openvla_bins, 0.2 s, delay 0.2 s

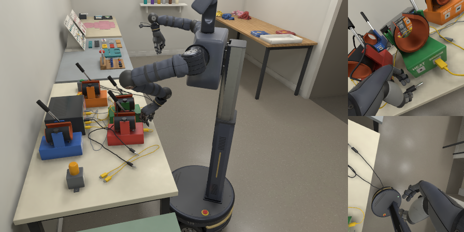R -118 -464 1868, 4 98 -19, 31 16 94, 28, tips 15 25 124, 24 68 126, 6 68 125, -10 40 66, -22 39 60. L -167 25 1638, -7 80 60, 95 -13 29, 24, tips 15 -28 124, 24 -67 125, 6 -67 125, -10 -40 66, -21 -39 59. Base. Camera 1711, 4 -85 -52

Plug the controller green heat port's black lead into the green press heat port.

128 128 128 128 128 128 74 128 128 128 128 128 128 128 128 128 128 128 128 128 128 128 128 132 130 128 128 128 48 128 125 128 128 132 128 128 132 128 128 128 128 128 128 128 128 128 128
